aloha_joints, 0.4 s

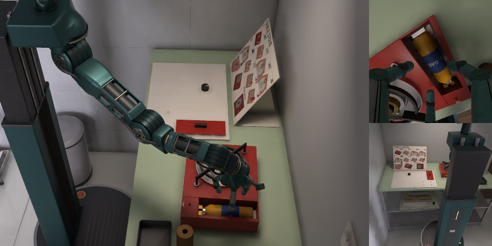R joints 34 58 46 34 -84 122, 611 -291 115, -1 0 -100, -89 -45 1, 75, tips 0 -46 152, 40 23 152, -40 23 152. Torso joints 632. Base. Camera 474 -1227 1370, -2 71 -70, 100 3 1
[0.602, 1.016, 0.802, 0.595, -1.466, 2.123, 0.51, 0.000, -0.046, 0.152, 0.040, 0.023, 0.152, -0.040, 0.023, 0.152, 0.632, 0.000, 0.000, 0.000]

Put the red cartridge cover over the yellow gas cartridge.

[0.585, 0.852, 1.176, 0.612, -1.538, 2.199, 0.36, 0.000, -0.034, 0.152, 0.030, 0.017, 0.152, -0.029, 0.017, 0.152, 0.632, 0.000, 0.000, 0.000]
